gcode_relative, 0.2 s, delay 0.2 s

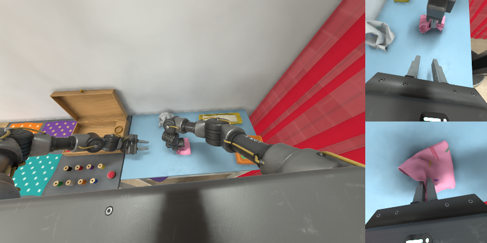R 432 -4 35, 9 -19 -98, -8 -98 18, 7. L 431 198 106, 14 -71 -69, -98 1 -21, 30. Base. Head -5 57. Camera 120 -6 838, 54 -5 -84, -9 -100 0

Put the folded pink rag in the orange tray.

T1 G91 G1 X0.0 Y-1.2 Z6.3 A0.7 B-0.1 C0.1 S4.2
